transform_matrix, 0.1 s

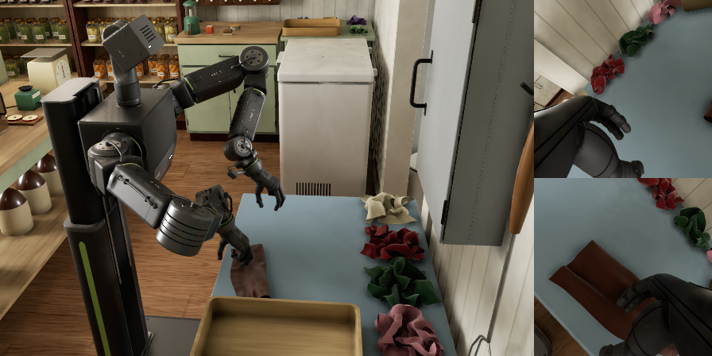R 326 -119 805, -31 -4 -95, 94 13 -31, 50, tips 12 8 105, 20 70 105, 6 70 105, -8 34 56, -18 34 49. L 406 96 852, 0 -1 -100, -99 15 0, 35, tips 13 -15 104, 20 -63 105, 6 -63 106, -8 -34 55, -18 -33 50. Base. Camera 596 -1253 1675, -13 87 -47, 99 13 -3
right matrix: -0.137 0.941 -0.310 0.326 0.991 0.130 -0.042 -0.119 0.001 -0.313 -0.950 0.805; gripper: 0.050; thumb: 0.012 0.008 0.105; index: 0.020 0.070 0.105; middle: 0.006 0.070 0.105; ring: -0.008 0.034 0.056; little: -0.018 0.034 0.049
left matrix: -0.152 -0.988 -0.003 0.406 -0.988 0.152 -0.005 0.096 0.006 0.002 -1.000 0.852; gripper: 0.035; thumb: 0.013 -0.015 0.104; index: 0.020 -0.063 0.105; middle: 0.006 -0.063 0.106; ring: -0.008 -0.034 0.055; little: -0.018 -0.033 0.050
base: 0.000 0.000 0.000

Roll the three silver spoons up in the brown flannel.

right matrix: -0.137 0.962 -0.236 0.331 0.991 0.135 -0.025 -0.118 0.008 -0.237 -0.972 0.813; gripper: 0.055; thumb: 0.012 0.005 0.105; index: 0.020 0.073 0.105; middle: 0.006 0.073 0.105
left index: 0.020 -0.062 0.105; middle: 0.006 -0.062 0.106; little: -0.017 -0.033 0.050
